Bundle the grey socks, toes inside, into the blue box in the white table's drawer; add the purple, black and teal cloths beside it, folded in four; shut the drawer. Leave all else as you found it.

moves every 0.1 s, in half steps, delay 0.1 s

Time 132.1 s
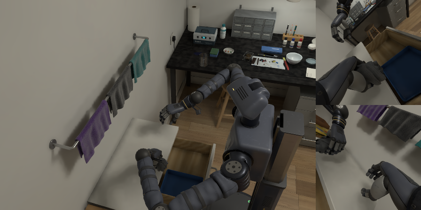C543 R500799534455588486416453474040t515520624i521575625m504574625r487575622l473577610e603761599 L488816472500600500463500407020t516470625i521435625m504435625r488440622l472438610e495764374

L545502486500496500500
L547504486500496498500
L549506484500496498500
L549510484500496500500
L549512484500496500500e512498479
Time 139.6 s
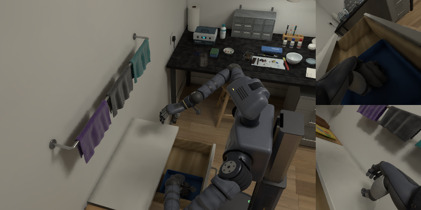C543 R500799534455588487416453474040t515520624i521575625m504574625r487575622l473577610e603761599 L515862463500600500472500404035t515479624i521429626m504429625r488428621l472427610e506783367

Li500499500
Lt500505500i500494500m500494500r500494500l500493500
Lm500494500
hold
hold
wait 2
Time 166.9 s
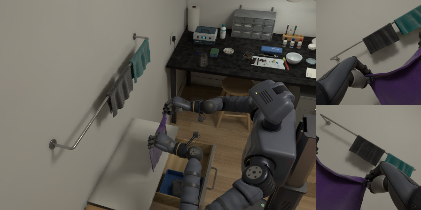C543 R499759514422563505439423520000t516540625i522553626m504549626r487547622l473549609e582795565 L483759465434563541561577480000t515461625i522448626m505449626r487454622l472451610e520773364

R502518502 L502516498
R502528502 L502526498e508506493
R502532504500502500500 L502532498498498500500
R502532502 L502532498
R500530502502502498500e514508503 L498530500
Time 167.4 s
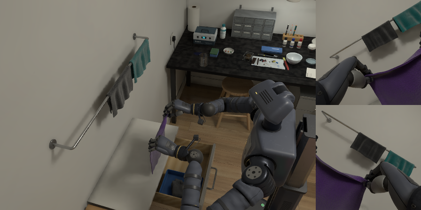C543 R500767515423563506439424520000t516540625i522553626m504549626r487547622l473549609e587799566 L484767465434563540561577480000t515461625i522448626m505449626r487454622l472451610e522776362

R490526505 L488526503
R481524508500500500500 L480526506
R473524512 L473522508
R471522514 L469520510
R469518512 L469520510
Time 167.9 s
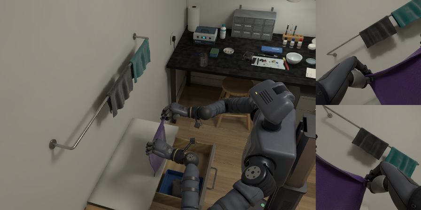C543 R494773517423564506439424520000t516540625i522553626m504549626r487547622l473549609e590800566 L478772466434563540561576480000t515460625i522448626m505449626r487454622l472451610e523779363

R471518510 L471520510e497502508
R473520510 L471518510
R473520510 L471518510
R471518510 L473518510
R471518510e496496500 L473518510
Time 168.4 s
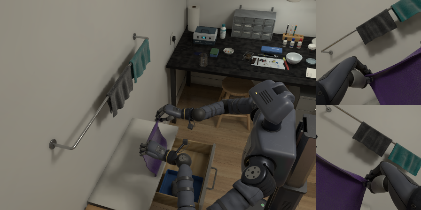C543 R486778520423564506439424520000t516540625i522553626m504549626r487547622l473549609e589801565 L470778469434563540561576480000t515460625i522448626m505449626r487454622l472451610e523781365

R473518510 L471518508
R473518510 L471518510
R473518508 L473518510
R473518510 L473518508
R475520510 L473520508
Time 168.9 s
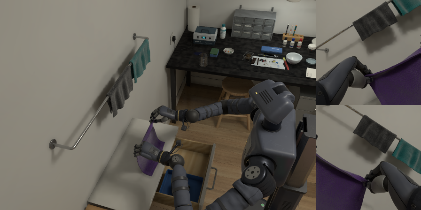C543 R478783523423564506439424520000t516540625i522553626m504549626r487547622l473549609e588801564 L462783472434563540561576480000t515460625i522448626m505449626r487454622l472451610e522783368

R475520510 L475520508
R473520510 L475520510e495504512
R473520510 L473520510e495504514
R475522508 L473520508e497506514
R475522508 L475522508e497506514
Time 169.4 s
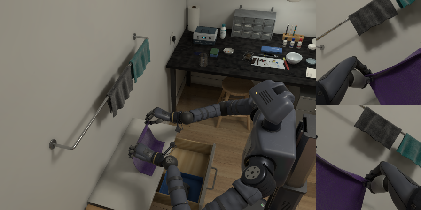C543 R471789525423564506439424520000t516540625i522553626m504549626r487547622l473549609e586802562 L455788474434563540561576480000t515460625i522448626m505449626r487454622l472451610e521785372

R475522508 L475522508
R475520510 L475522510
R475522510 L475522508
R475522510 L475522508
R475522508 L475522508
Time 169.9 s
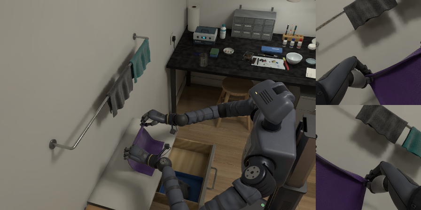C543 R464795527423564506438424520000t516540625i522553626m504549626r487547622l473549609e584804559 L447795477434563540561576480000t515461625i522448626m505449626r487454622l472451610e521787376

R477522508 L477524508
R477524508e489498493 L477524508
R477524508 L475522508
R479520508 L479520508
R482518505 L482518505
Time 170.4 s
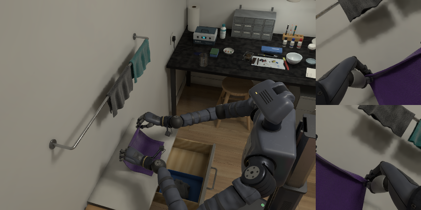C543 R458801529423564506439424520000t516540625i522553626m504549626r487547622l473549609e582804556 L441801479434563540561576480000t515461625i522448626m505449626r487454622l472451610e521790380

R486512505 L486512503
R490508503 L490508503e497498508
R496504502 Le496496504
hold
R500500500
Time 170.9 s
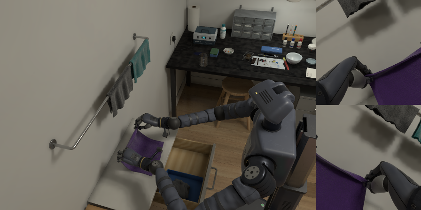C543 R455803530423564506439424520000t516540625i522553626m504549626r487547622l473549609e581804554 L439803480434563540561577480000t515461625i522448626m505449626r487454622l472451610e520790382

L500500500
R502500500 L500500500
R508500499 L506500500
R514500499 L514500497
R522500496 L524502494
R528502494 L528504494498498500500
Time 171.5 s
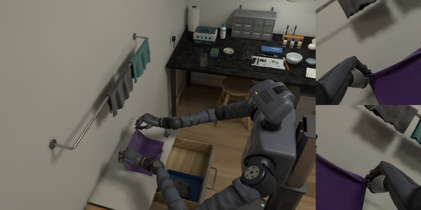C543 R459803529423563506439424520000t516540625i522553626m504549626r487547622l473549609e583805555 L443803479434563540561576480000t515460625i522448626m505449626r487454622l472451610e521791381

R530504494 L530504494
R530504494 L530506496
R530504494 L530506494
R528504494 L530508494e507504485
R528508494 L528508494e507504485
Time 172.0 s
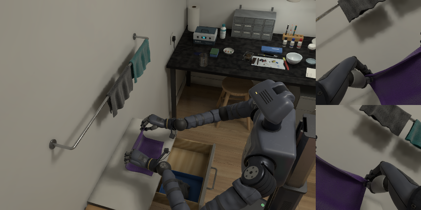C543 R467805528423564506439424520000t516540625i522553626m504549626r487547622l473549609e589808557 L450805477433564539561576480000t515460625i522448626m505449626r487454622l472451610e524793377

R528510494 L528510494e509506487
R528512494 L527512492e511508487
R526514494 L528514494e513510487
R526516494 L528516494e513510489
R526516494 L526518494e511508489
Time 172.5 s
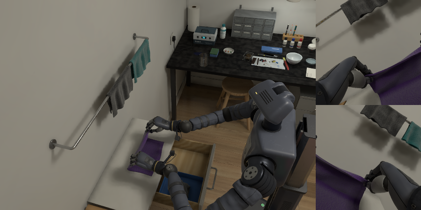C543 R473808526423563506439424520000t516540625i522553626m504549626r487547622l473549609e595811557 L457808476433564539561576480000t515460625i522448626m505449626r487454622l472451610e527795374

R526518494 L526516494
R523518492e520508502 L525516492
R523518492e518506503 L523518492
R524518494 L524518494
R522518494 L524520496
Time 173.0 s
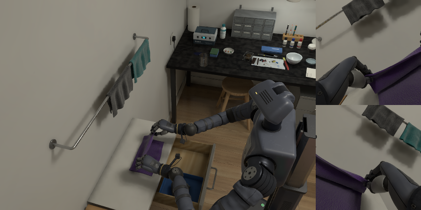C543 R480813524423564506439424520000t516540625i522553626m504549626r487547622l473549609e601813558 L464813474433564539561576480000t515460625i522448626m505449626r487454622l472451610e530798371

R522518496500502498500 L524520494
R522522494 L522522494500500498500
R522522494 L522522494
R520524494500500498500 L522522494
R518522495 L520522494500500498500
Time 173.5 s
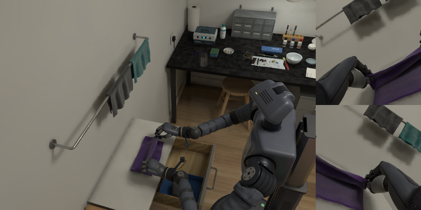C543 R486819523424565507438424520000t516540625i522553626m504549626r487547622l473549609e606816556 L470819472434564539562576480000t515460625i522448626m505449626r487454622l472451610e534801369

R518524495 L518524495
R516524495500500498500 L516524495498500498500e506502496
R514524495 L512524495
R510522497 L510520497500500498500
R508516497498500498500 L508518497
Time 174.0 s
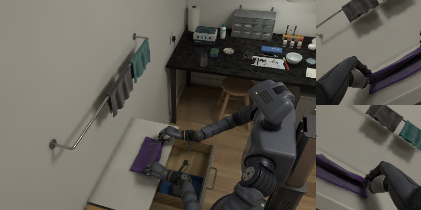C543 R489825522425565507437425520000t516540625i522553626m504549626r487547622l473549609e611818555 L474825471435566539563575480000t515460625i522448626m505449626r487454622l472451610e536803368

R506510498 L506510498
R504506500 L502506498
hold
hold
hold
R500500500500500496500e495492510 L500500500498500496500
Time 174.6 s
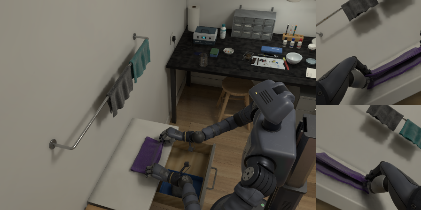C543 R490826522425566506437426521000t516540625i522553626m504549626r487547622l473549609e612819554 L474826471435566539563575480000t515460625i522448626m505449626r487454622l472451610e537803368

R500502500500500494500 L500500500498500494500
R500502500497498492500 L500502500497500492500
R500502500495498490500 L500504500497500490500
R500502500495500488500 L500502500497500488500
R500504500497500488500 L500502500495500488500
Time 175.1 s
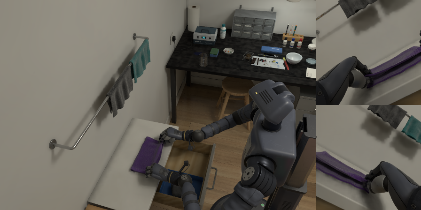C543 R490827522430572504431431522000t516540625i522553626m504549626r487547622l473549609e609816557 L475827471441571537569569478000t515460625i522448626m505449626r487454622l472451610e535802368

R500504500497500488500 L502502500495500488500
R500504500497500488500 L502504500495500488500
R500504500497500488500 L500504500497500488500
R500504500497500490500 L500504500497500490500
R502504500497500492500 L502502500497500492500
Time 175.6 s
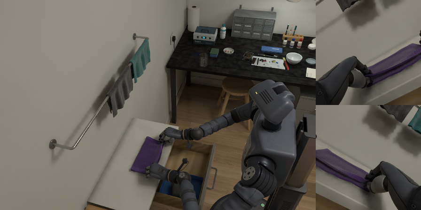C543 R490828521437578502425439524000t516540625i522553626m504549626r487547622l473549609e606814559 L475828471448578535575561476000t515460625i522448626m505449626r487454622l472451610e533800368

R502504500498500494500 L502502500498500494500
hold
hold
hold
R502502506 L500504506
R505502512 L505504512
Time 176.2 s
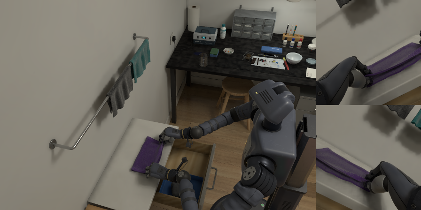C543 R491828521440580502423441524000t516540625i522553626m504549626r487547622l473549609e606813560 L475828471450580534577559475000t515460625i522448626m505449626r487454622l472451610e533799369

R508504519 L508502519
R510502525 L510502525e493504519
R510502527 L512502527e492506523
R510504527 L512504527
R510502527 L512502527
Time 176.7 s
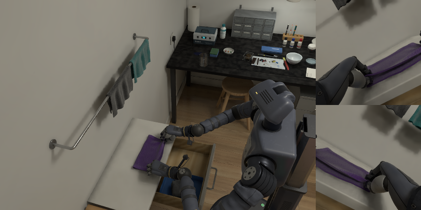C543 R493828527440580501423441524000t516540625i522553626m504549626r487547622l473549609e610811564 L478828476450580534577559475000t515460625i522448626m505449626r487454622l472451610e531801374

R512502527 L510502527
R510502527e516484521 L510504527
R510502527 L512504527
R510502527 L512502527
R510502527 L510502527
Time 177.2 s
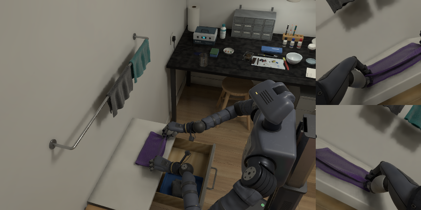C543 R496828534440580501423441524000t516540625i522553626m504549626r487547622l473549609e614808569 L481828483450580534577559475000t515460625i522448626m505449626r487454622l472451610e531804380

R510502527 L510504527
R510504527 L510504525
R512504525 L512502525e496502522
R512502527 L512502525
R510502527 L510502527
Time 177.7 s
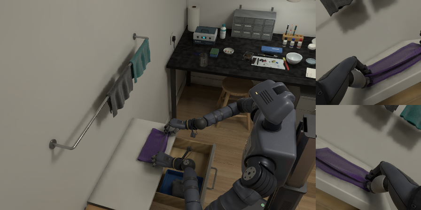C543 R499828541440580501423441524000t516540625i522553626m504549626r487547622l473549609e619804572 L484828490450580534577559475000t515460625i522448626m505449626r487454622l472451610e531806387

R510504527 L510502527
R510504525 L510502527
R510502527 L510502527
R510502527 L510502527
R510504527 L512502527
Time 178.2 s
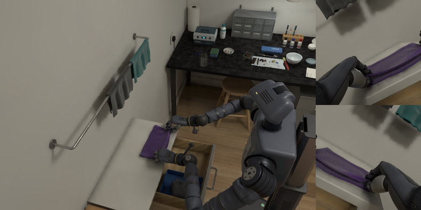C543 R502828547440580501423441524000t516540625i522553626m504549626r487547622l473549609e624801575 L486828497450580534577559475000t515460625i522448626m505449626r487454622l472451610e531808394

R510504527 L512504525
R512502527e513480515 L510504525e498502524
R512502527 L510502525
R510502527 L510502527
R508504527 L510502527
